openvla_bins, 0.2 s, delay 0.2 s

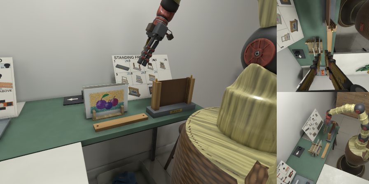R 17 -149 710, -45 89 12, 43 33 -84, 14. Base. Camera 1163, 3 -94 -35

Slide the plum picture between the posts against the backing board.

92 140 121 131 128 127 27 128 128 128
